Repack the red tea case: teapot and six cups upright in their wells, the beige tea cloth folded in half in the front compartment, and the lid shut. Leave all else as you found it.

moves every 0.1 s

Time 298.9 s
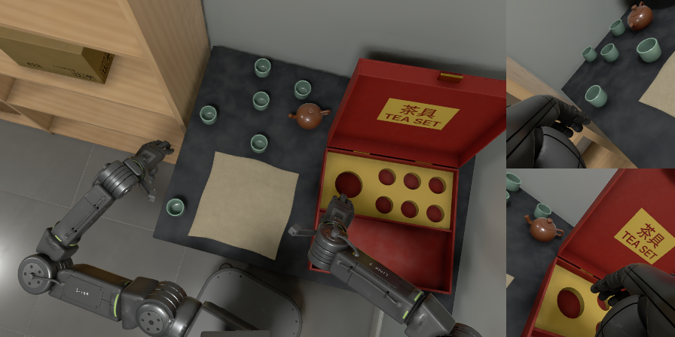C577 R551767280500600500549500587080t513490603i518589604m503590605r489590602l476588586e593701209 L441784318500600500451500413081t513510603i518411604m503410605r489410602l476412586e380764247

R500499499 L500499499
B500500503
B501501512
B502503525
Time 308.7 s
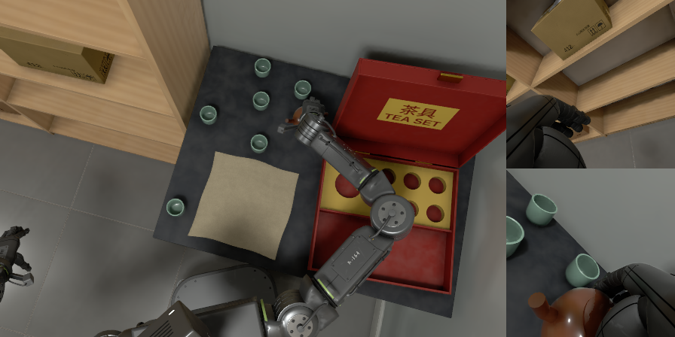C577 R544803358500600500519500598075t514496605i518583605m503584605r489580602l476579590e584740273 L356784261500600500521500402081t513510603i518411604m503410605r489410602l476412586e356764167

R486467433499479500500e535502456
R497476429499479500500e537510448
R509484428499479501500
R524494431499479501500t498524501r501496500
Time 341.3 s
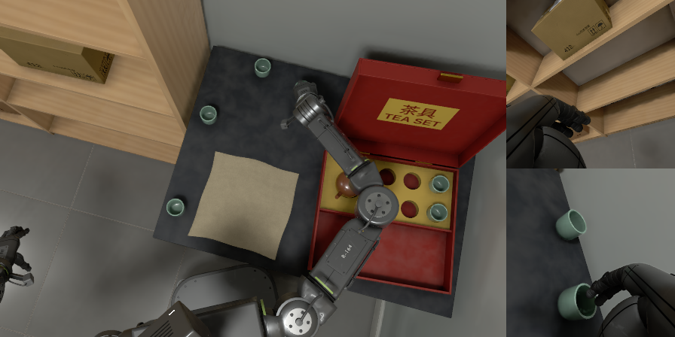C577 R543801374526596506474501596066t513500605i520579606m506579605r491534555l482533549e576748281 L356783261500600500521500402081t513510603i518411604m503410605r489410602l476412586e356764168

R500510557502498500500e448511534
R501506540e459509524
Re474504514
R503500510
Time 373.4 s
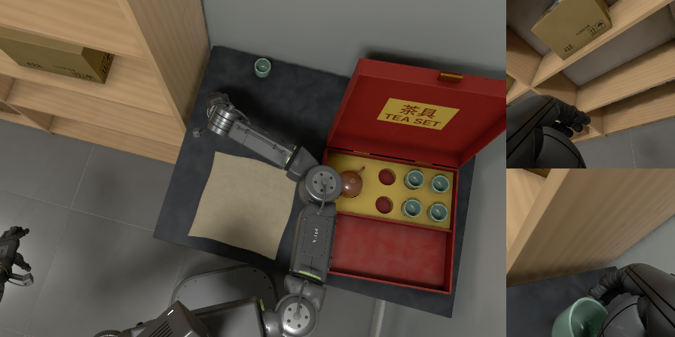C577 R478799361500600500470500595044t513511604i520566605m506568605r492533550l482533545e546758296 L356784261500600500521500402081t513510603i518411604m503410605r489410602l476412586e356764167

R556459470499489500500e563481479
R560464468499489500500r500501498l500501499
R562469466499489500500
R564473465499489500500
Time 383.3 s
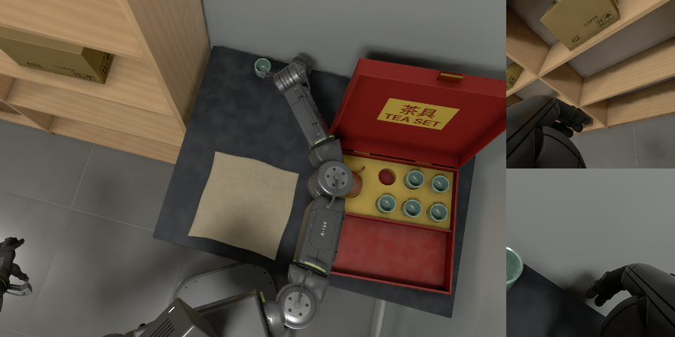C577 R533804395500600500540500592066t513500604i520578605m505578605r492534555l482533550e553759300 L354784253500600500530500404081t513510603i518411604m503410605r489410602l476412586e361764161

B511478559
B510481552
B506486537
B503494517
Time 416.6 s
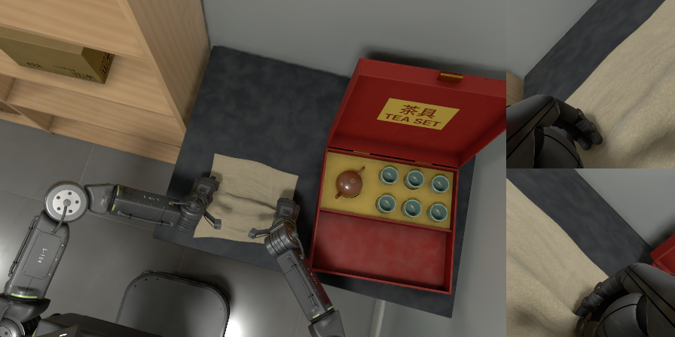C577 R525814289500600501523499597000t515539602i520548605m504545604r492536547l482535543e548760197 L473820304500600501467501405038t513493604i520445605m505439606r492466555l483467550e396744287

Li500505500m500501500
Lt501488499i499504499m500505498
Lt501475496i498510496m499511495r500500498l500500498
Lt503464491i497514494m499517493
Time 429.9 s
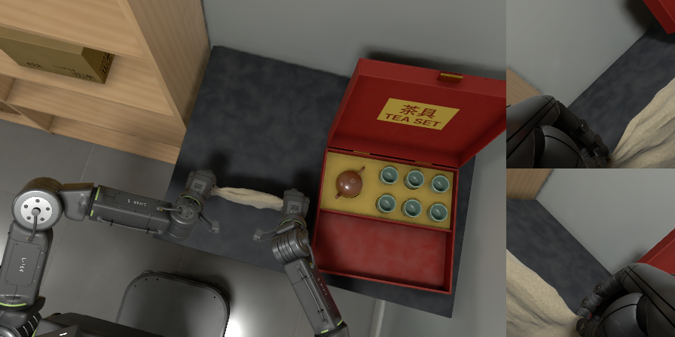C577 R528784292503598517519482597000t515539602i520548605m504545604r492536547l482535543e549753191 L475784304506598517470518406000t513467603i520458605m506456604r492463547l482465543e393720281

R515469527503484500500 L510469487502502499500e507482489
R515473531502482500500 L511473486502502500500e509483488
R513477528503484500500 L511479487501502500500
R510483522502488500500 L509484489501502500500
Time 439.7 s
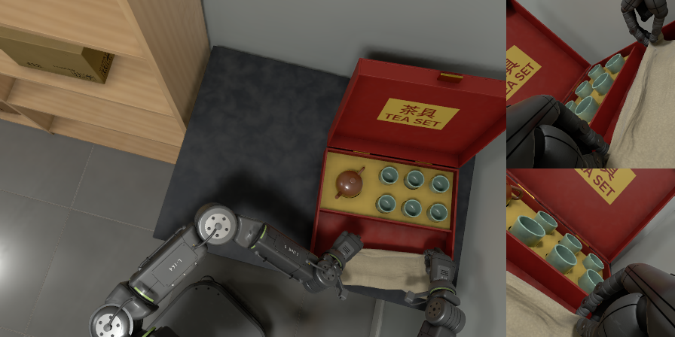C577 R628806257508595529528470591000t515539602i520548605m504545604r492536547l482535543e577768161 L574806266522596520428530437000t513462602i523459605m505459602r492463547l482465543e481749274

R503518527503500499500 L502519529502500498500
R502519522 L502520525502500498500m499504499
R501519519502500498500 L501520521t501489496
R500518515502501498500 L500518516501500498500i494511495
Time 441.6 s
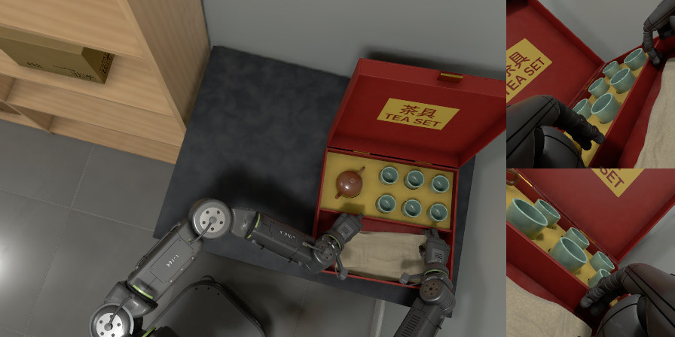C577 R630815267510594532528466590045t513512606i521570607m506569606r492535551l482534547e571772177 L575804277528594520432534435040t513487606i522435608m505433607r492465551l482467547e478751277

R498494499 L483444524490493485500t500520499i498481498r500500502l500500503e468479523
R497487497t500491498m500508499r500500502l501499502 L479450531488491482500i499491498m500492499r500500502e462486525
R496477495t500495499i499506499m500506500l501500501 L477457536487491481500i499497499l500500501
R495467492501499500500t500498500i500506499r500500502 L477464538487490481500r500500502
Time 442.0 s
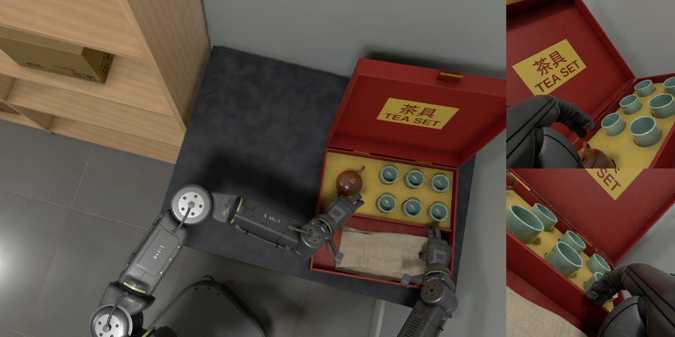C577 R629812266510594532527466590067t513500604i520578605m505580605r492535553l482532549e572771175 L570789287543590512444536425066t512500605i520422606m505421606r492465553l482467550e467746284

R492459487504497500500m500501500 L477469539487490481500
R485455477508494500500t500501500i501500500m500499500 L477474540488490481500
R477453467513490500500i500498500r500499501 L478478542488490481500r500501501e467509514
R470457459516488500500m500499500e511506431 L479481543488490481500e468510512
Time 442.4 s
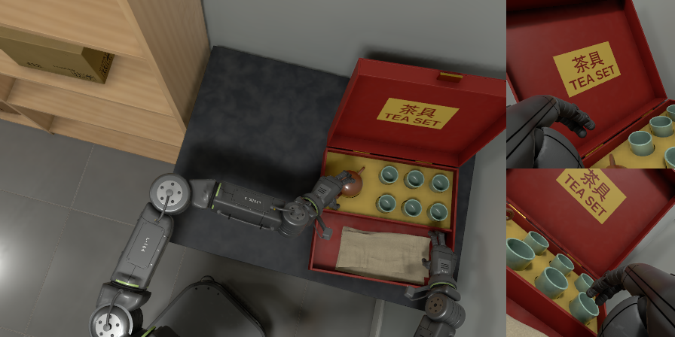C577 R625798260509591541522459588066t513500604i520579605m505579605r492534555l482533550e576769162 L564781299559581505460535415066t512500605i520421606m505421605r492466555l482467550e455747290

R466461455519486500500m500499500e505510431 L480483543487490480500e470511510
R464466454520485500500 L480485544487490480500
R462471454520484500500 L481488545487490480500
R462475454520484500500 L481490547487490481500
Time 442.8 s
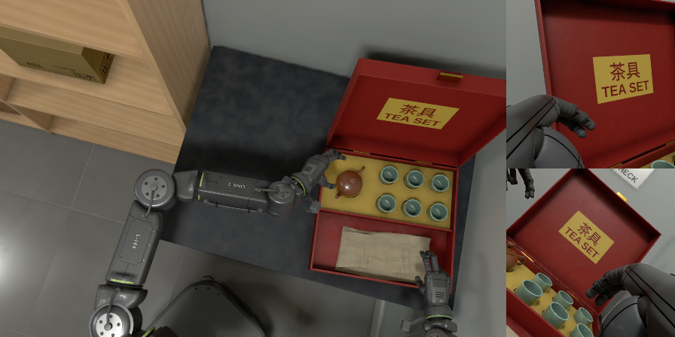C577 R614788247502581559509441581066t513500604i520579605m505579605r492534555l482533550e577773141 L559776312574567502476529407066t512500605i520421606m505421605r492466555l482467550e446751293

R461477454520484500500 L483491548487490481500
R460480453521484500500 L483492550487490481500e485516502
R458481453521484500500 L484493551488489481500e491514501
R456483452521484500500 L484494553488489481500e493513500
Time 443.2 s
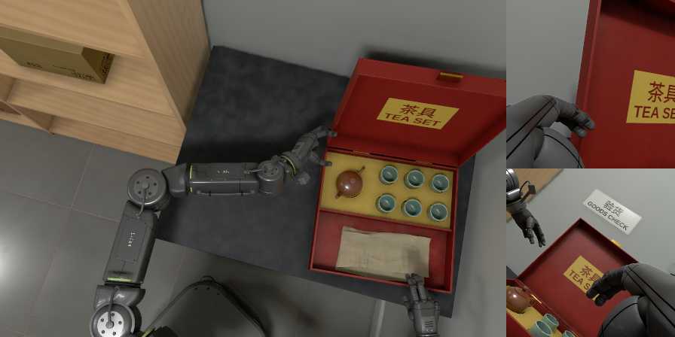C577 R602782234491567574496426567066t513500604i520579605m505579605r492534555l482533550e572779125 L555773328585552502491519402066t512500605i520421606m505421605r492466555l482467550e441755294

R455484452519485500500e472529463 L484495555488489481500e498513499
R461487458516488500500e472530472 L485496559488490481500
R469491466512491500500e475529481 L486496560488491481500
R480495478e482521490 L489497553490492484500
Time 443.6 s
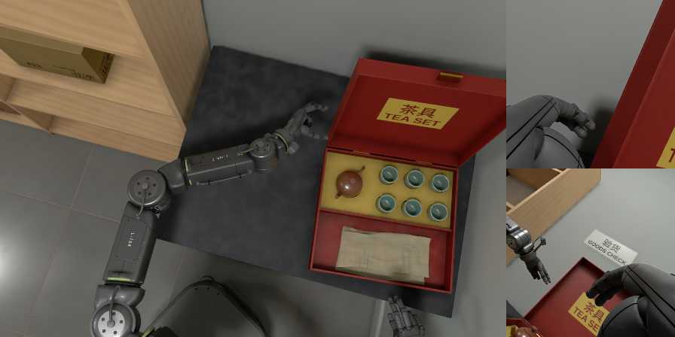C577 R591778223483556581489417555066t513500604i520579605m505579605r492534555l482533550e564787114 L552771343593537505502508400066t512500605i520421606m505421605r492466555l482467550e441759294

L492498543492493488500
L495499527
hold
hold
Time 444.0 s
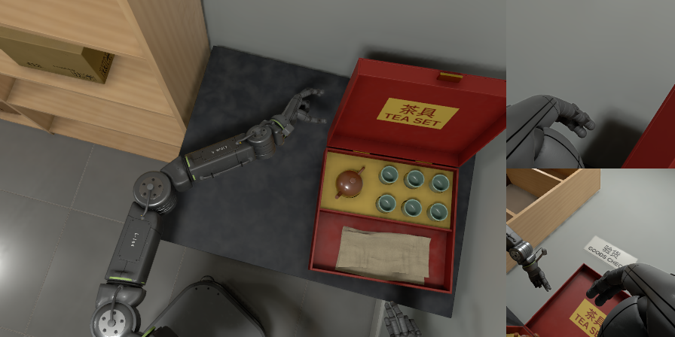C577 R588777220481553583488415552066t513500604i520579605m505579605r492534555l482533550e561790113 L550771355596528508508500400066t512500605i520421606m505421605r492466555l482467550e444760293

hold
R499499499
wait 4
L500499499
hold
hold
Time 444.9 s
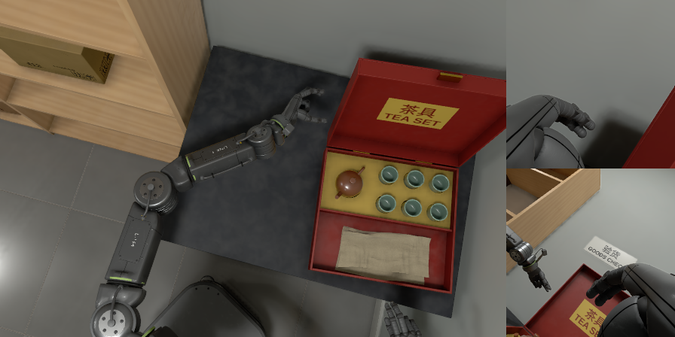C577 R588777220481553583488415552066t513500604i520579605m505579605r492534555l482533550e561790113 L551771355596528508509500400066t512500605i520421606m505421605r492466555l482467550e444760293

hold
hold
L507499497
L516499496500500499500
L524499495
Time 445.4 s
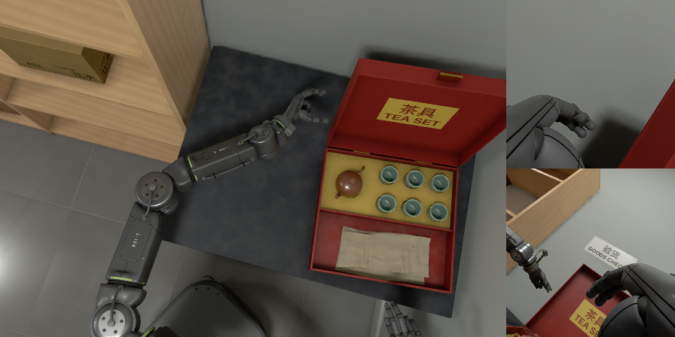C577 R588777220481553583488415552066t513500604i520579605m505579605r492534555l482533550e561790113 L552770354596527508509500400066t512500605i520421606m505421605r492466555l482467550e446760293

L528499494
L526499494
L521498494501500500500
L513496492503501499500
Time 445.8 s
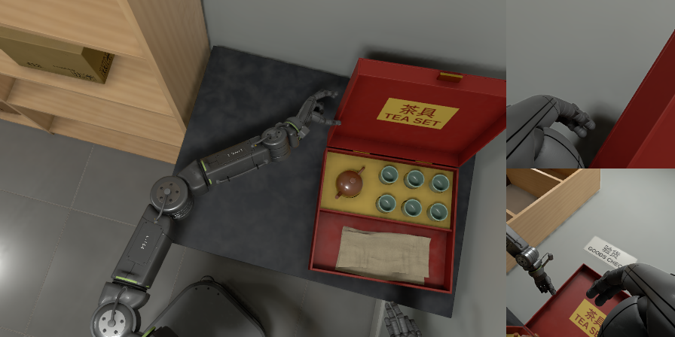C577 R588777220481553583488415552066t513500604i520579605m505579605r492534555l482533550e561790113 L561770353596527508508500400066t512500605i520421606m505421605r492466555l482467550e455760290

L506494490506502499500
L501492485509503498500
L498489482511504498500
L496487475515506498500
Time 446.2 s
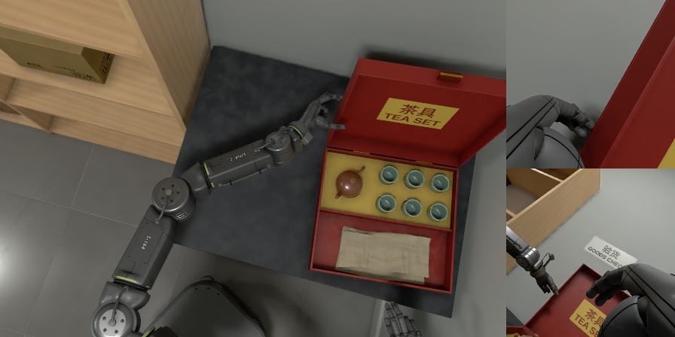C577 R588777220481553583488415552066t513500604i520579605m505579605r492534555l482533550e561790113 L563768349596525508506508400066t512500605i520421606m505421605r492466555l482467550e454763290

L496485469518507498500e481516503
L495484463521508497500e480517503
L495484458523509497500i501502500e481524500
L494488455524509498500i501503500e482530497
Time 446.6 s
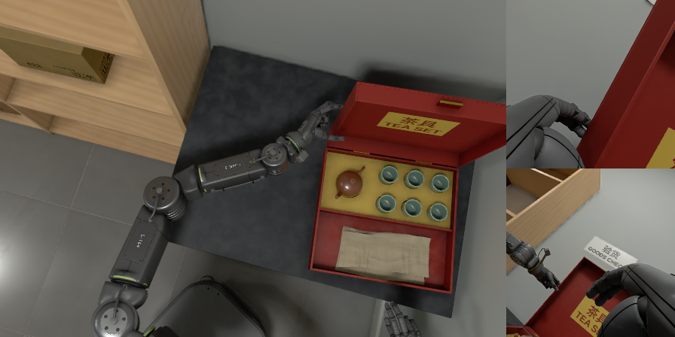C577 R588777220481553583488415552066t513500604i520579605m505579605r492534555l482533550e561790113 L562765341597522506500524403067t512500605i519420605m505421605r492466555l482467550e448768291

L494491453524509498500e483531495
L493495452524509499500
L493497452524508499500
L493502451525508500500
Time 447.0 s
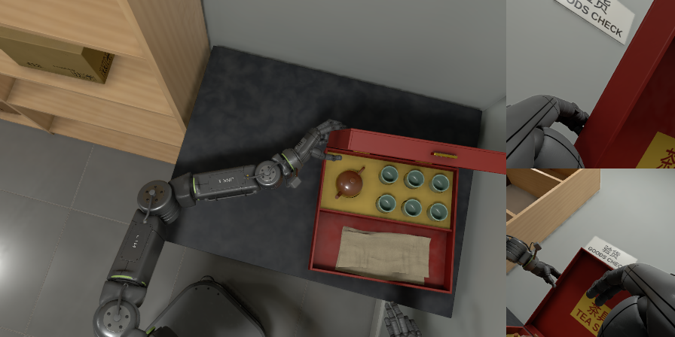C577 R588777220481553583488415552066t513500604i520579605m505579605r492534555l482533550e561790113 L560762325598520502491551414066t512500605i520422605m505421605r492466555l482467550e442776290

L494506450525508500500
L494510449525508501500
L494514450524508501500i499500500e489526490
L494518451524507502500i500499500e490525489
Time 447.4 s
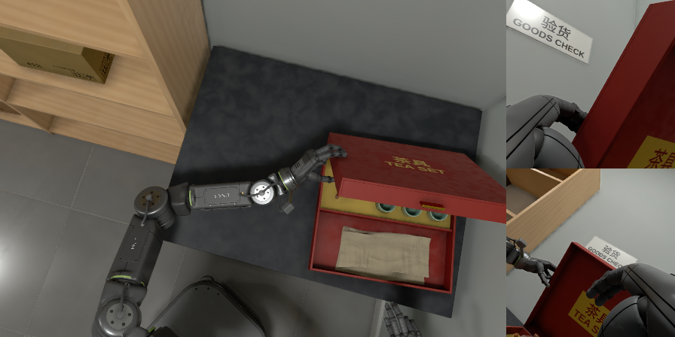C577 R588777220481553583488415552066t513500604i520579605m505579605r492534555l482533550e561790113 L558765310598521499484571431066t512500605i520422605m505421605r492466555l482467550e438784287

L494522451524507502500e491525488
L494526452525506503500
L494529454525506503500
L495534455525505503500
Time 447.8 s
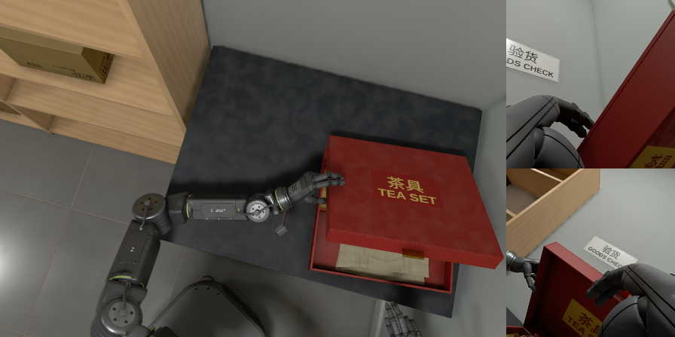C577 R588777220481553583488415552066t513500604i520579605m505579605r492534555l482533550e561790113 L556772295597524499478586453067t512501605i520421605m505421605r492466555l482467550e435792283

L496537458524505504500e494521486
L496537462522504504500t501498500e495515490
L497534468519503503500e495507495
L497529475516502503500e497502498
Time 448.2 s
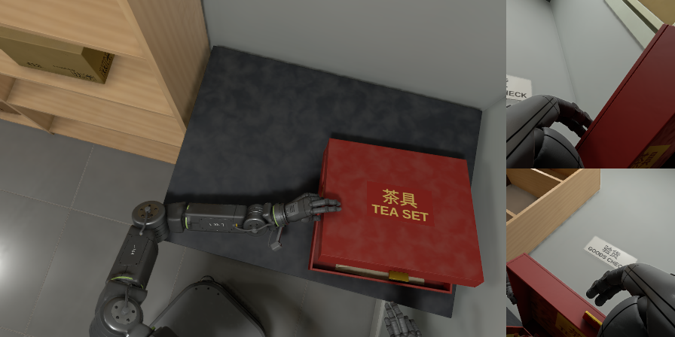C577 R588777220481553583488415552066t513500604i520579605m505579605r492534555l482533550e561790113 L556783284596527501474593474067t512501604i520421605m505421605r492466555l482467550e433798279

L498522482512502502500e499498501
L498513489e500497502
Lt502497500
hold
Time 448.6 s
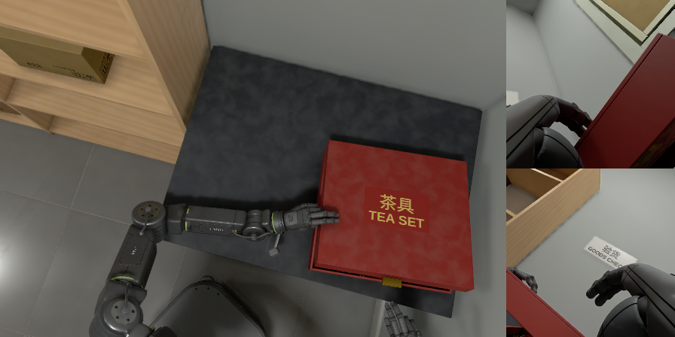C577 R588777220481553583488415552066t513500604i520579605m505579605r492534555l482533550e561790113 L555790279596529503472595486067t512501604i520421605m505421605r492466555l482467550e432797280

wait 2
Lt501498501
R499500500
R500501507
R502503515
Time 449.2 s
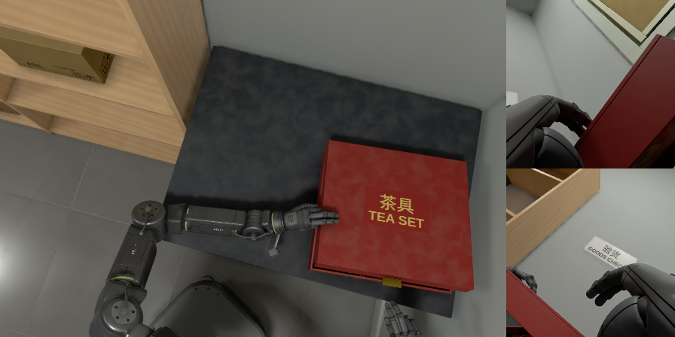C577 R588777221481553583488415552066t513500604i520579605m505579605r492534555l482533550e561790113 L555790279596529503472595486067t512500604i520421605m505421605r492466555l482467550e432797280

R504505527500499500500
R506507536
R507508542
R507508543
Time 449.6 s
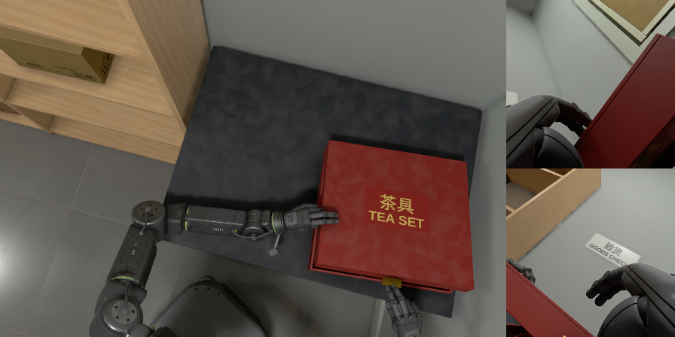C577 R590779230480553582488415551066t513500604i520579605m505579605r492534555l482533550e564792123 L555790279596529503472595486066t512500604i520421605m505421605r492466555l482467550e432797280

R506506538
R504503530
R503498520
R502493513e506495513 L498499499t501497501
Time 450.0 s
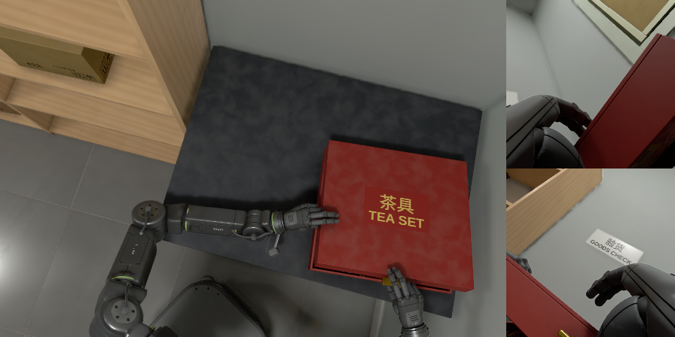C577 R592781241480553582488415551066t513500604i520579605m505579605r492534555l482533550e566794133 L555790279596529503472595486066t513500605i520421605m505421605r492466555l482467550e432797280

R501491507 L489499501
R500492504 L477499503
R499498500 L459498506t501497500
R498505499 L444496509
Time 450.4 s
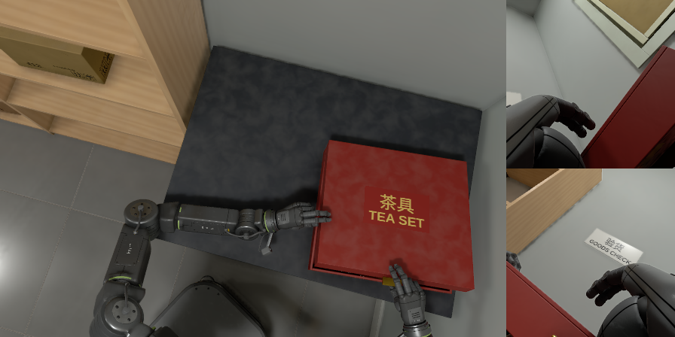C577 R593779242480553582488415552067t513499604i520579605m505579605r492534555l482533550e567793135 L550790280596529503472595486064t513498605i520421605m505421605r492466555l482467550e427796281

R498515496 L437487510t500501499
R498524495 L439477510t499503499
R498532494 L451471507
R498537494 L464472504
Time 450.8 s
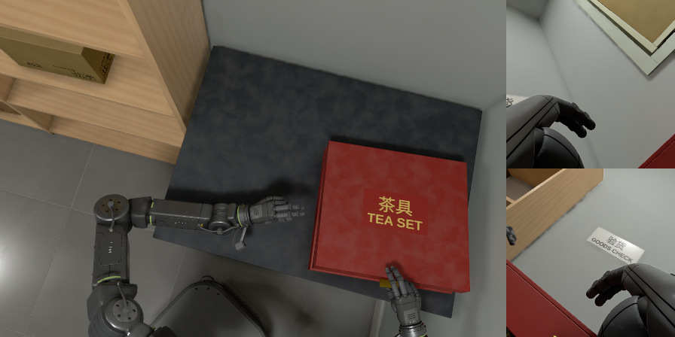C577 R592787241480553582487415551067t513499604i520579605m505579605r492534555l482533550e565796134 L530784283596529503472595486066t513500604i520421605m505421605r492466555l482467550e409789283

R498536495t499502501 L479480502
R498532496e491511501 L489488501
R498525497
R499518498
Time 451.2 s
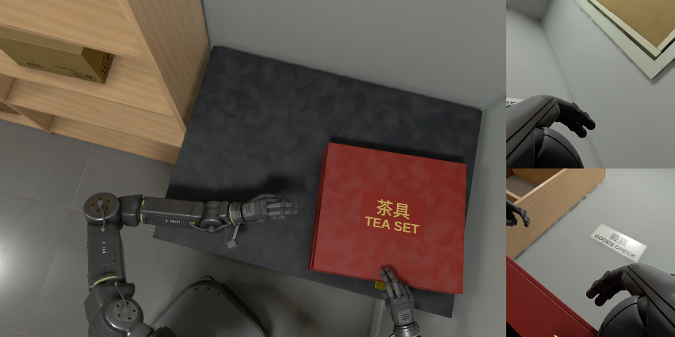C577 R592796240480553583488415551067t512499605i520579605m505579605r492534555l482533550e561800134 L527780284596529503471595486066t513500604i520421605m505421605r492466555l482467550e404785283

R499513499t500503500
R499510499
R499508500t500503500
R499507500
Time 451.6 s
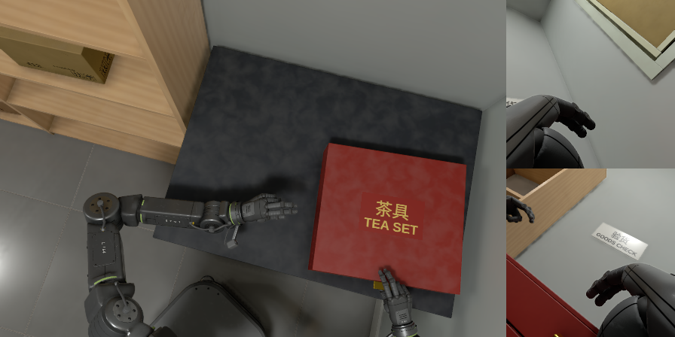C577 R592800239480553582488415552066t513500604i520579605m505579605r492534555l482533550e560801135 L527780284596529503472595486066t513500604i520421605m505421605r492466555l482467550e404785283

R499507500
R499507498
R498506492
R497504484t500499500
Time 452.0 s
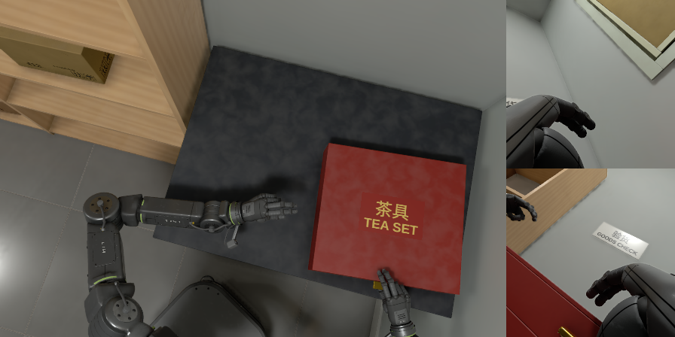C577 R592802239480553582488415552064t513502605i520579605m505579605r492534555l482533550e560802135 L527780284596529503472595486066t513500604i520421605m505421605r492466555l482467550e404785283

R495501474
R494497467
R493492461t500499500e495493464
R492488459
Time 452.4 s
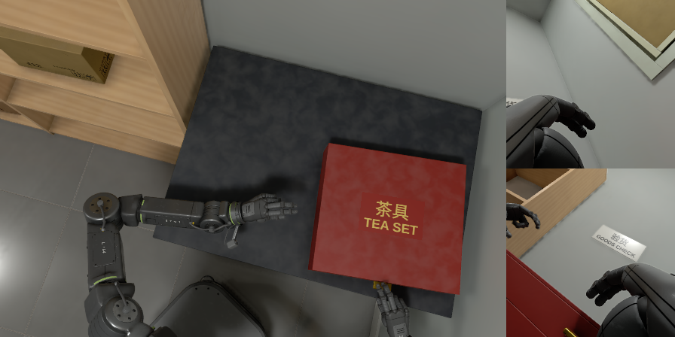C577 R590801229480553582488415552066t512500605i520579605m505579605r492534555l482533550e557802127 L527780284596529502472595486066t513500604i520421605m505421605r492466555l482467550e404785283

R493487464
R494488471
R496492482
hold
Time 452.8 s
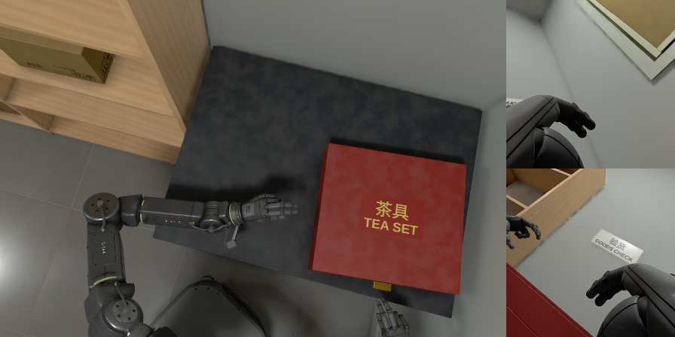C577 R589798221480553582488415552066t512500605i520579605m505579605r492534555l482533550e556799117 L527780284596529503472595486066t513500604i520421605m505421605r492466555l482467550e404785283

hold
hold
R499499499
hold
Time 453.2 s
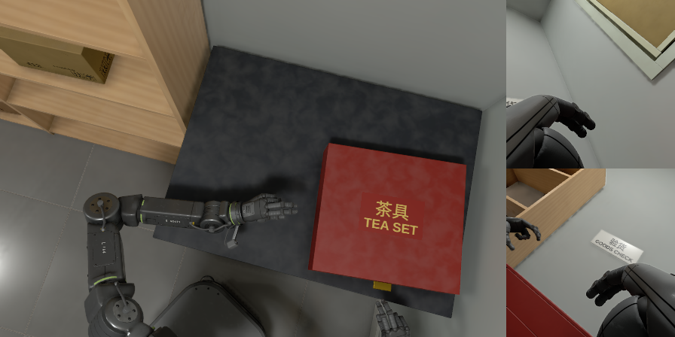C577 R589798220480553582488415552066t512500605i520579605m505579605r492534555l482533550e555799116 L527780284596529503472595486066t513500604i520421605m505421605r492466555l482467550e404785283

hold
hold
hold
hold
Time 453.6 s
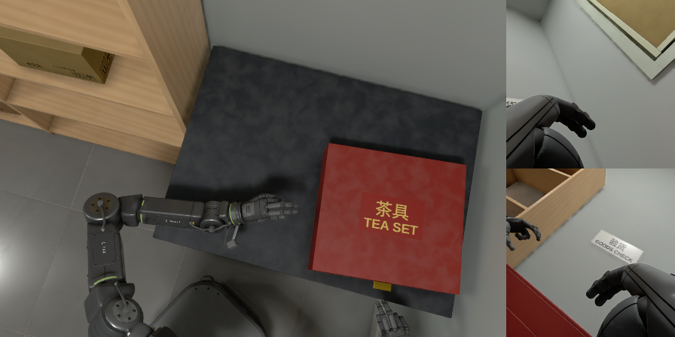C577 R589798220480553582488415552066t512500605i520579605m505579605r492534555l482533550e555799116 L527780284596529503472595486066t513500604i520421605m505421605r492466555l482467550e404785283

done
